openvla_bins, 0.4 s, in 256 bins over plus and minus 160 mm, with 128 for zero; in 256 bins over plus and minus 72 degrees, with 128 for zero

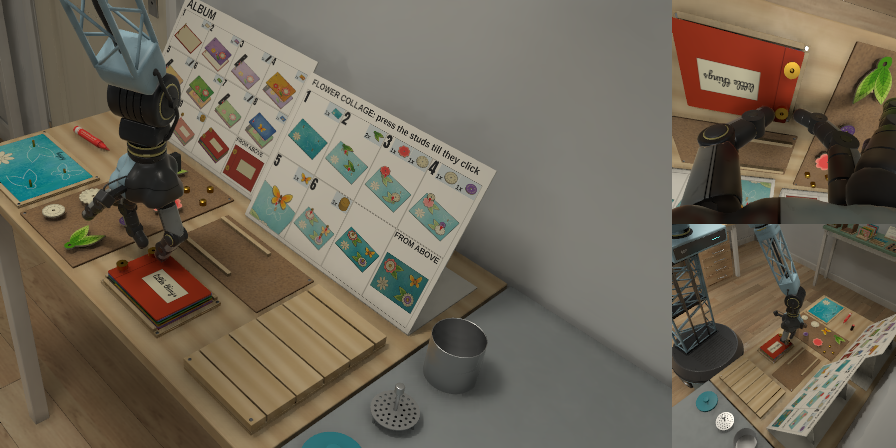R -313 32 1257, -11 80 59, -80 -42 43, 25, tips 0 -25 175, 30 125 157, 0 23 178, -30 125 157. Base. Camera 1666, 10 -80 -59

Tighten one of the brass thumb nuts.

128 129 128 136 62 80 41 128 128 128 128 128 128 128 128 128 128 128 128 128 128 128
